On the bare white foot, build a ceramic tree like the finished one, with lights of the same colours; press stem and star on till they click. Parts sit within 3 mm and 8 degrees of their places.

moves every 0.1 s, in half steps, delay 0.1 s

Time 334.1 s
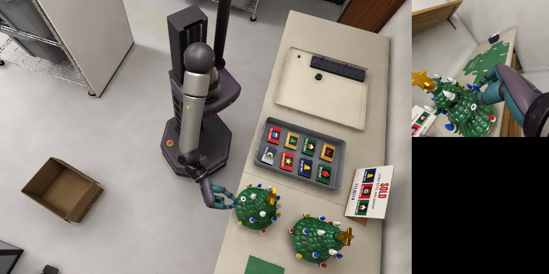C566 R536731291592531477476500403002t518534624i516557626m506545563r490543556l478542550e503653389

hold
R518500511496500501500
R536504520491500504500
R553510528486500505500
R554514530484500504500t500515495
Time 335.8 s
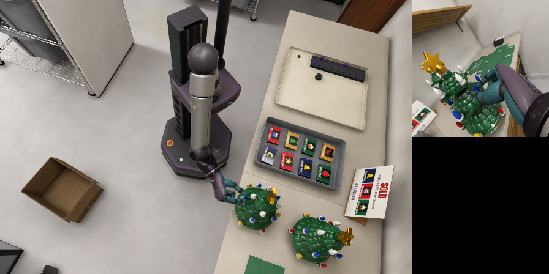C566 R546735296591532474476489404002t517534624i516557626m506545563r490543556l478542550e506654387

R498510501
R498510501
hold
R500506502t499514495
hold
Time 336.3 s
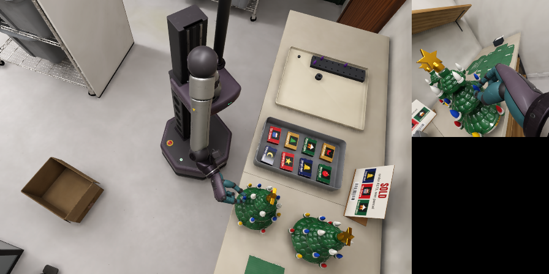C566 R546737296591531473476489404002t517534624i516557626m506545563r490543556l478542550e505655386

hold
R500500502
R500494502
R498492501
hold
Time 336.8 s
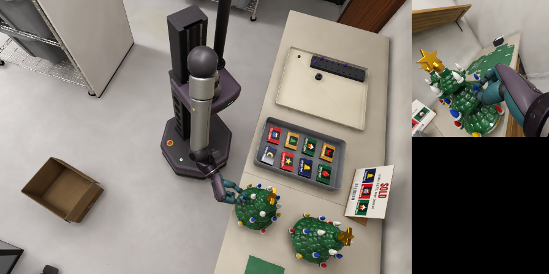C566 R546737296591531474476489404002t517534624i516557626m506545563r490543556l478542550e506654387

R497494503
hold
hold
hold
hold
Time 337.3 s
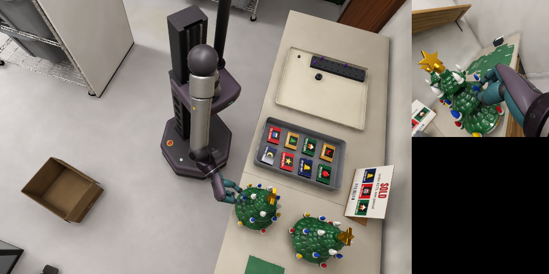C566 R546736296591532474476489404002t515534624i516557626m506545563r490543556l478542550e506654387

R501500502
R503500505
R503502505
R501502504
R500504502
R498504501
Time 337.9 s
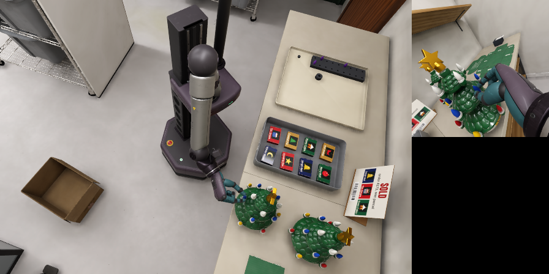C566 R546737297591532474476489404002t515534624i516557626m506545563r490543556l478542550e506654387

R498504501
R498504501
hold
hold
R500500502
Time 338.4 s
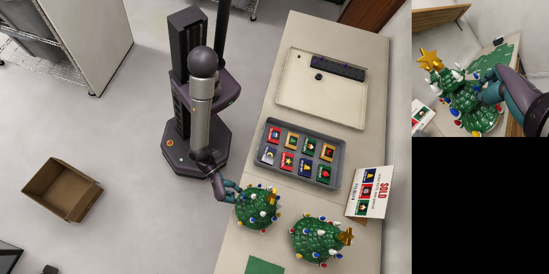C566 R546738297591532474476489404002t515534624i516557626m506545563r490543556l478542550e505655386

hold
hold
R500502502
R500506502
R500508502
R500508502
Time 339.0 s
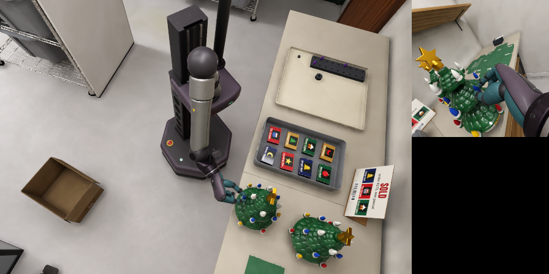C566 R546738297591532474476489404002t515534624i516557626m506545563r490543556l478542550e505655385

R500506502
hold
hold
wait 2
Rt500507498i501492497
Rt500499500i500499500
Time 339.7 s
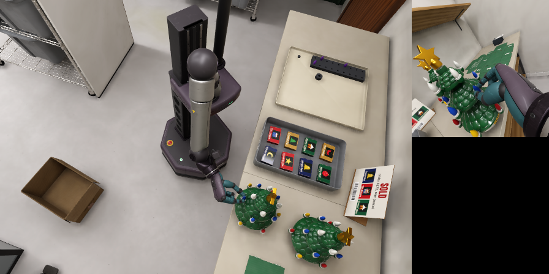C566 R546739297591532474476489404002t515534624i516557626m506545563r490543556l478542550e505656385

Rt500498500i500502500
Rt500496500i500504500
R500498502t500492500i499510499m500500502r500499502l500499501
Rm500498506r500500504l500499503
Rt499497500i499506500m500499504r500498506l501498506
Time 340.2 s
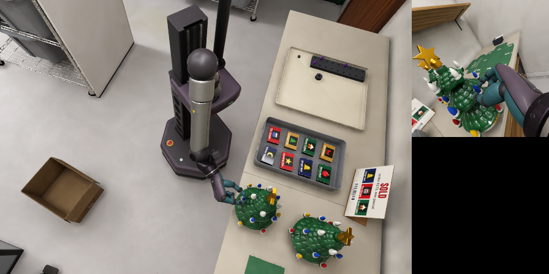C566 R546739297591532474476489404014t515526624i515566625m507545565r490542558l478541552e505656385

Rm500499507r500499503
Rt500501500r500500502l500500502
Ri500499500m500500505r500500502l500500502
hold
Rm500500502r500500502
R488494505r500500502l500500502
